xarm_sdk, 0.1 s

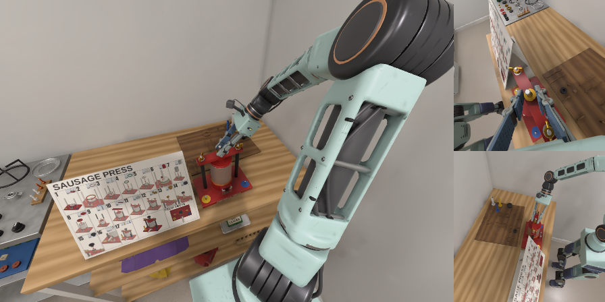R 460 -48 242, 12 59 -80, 98 -21 0, 29. Base. Camera -4 106 710, 67 -25 -70, -36 -93 0
arm.set_servo_cartesian([460.3, -48.5, 242.4, -179.7, -36.8, 77.9])
arm.set_gripper_position(177)
base.move(0.0, 0.0, 0.0)

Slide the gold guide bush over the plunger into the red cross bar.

arm.set_servo_cartesian([460.4, -48.5, 241.5, -179.8, -36.7, 77.8])
arm.set_gripper_position(240)
base.move(0.0, 0.1, 0.0)
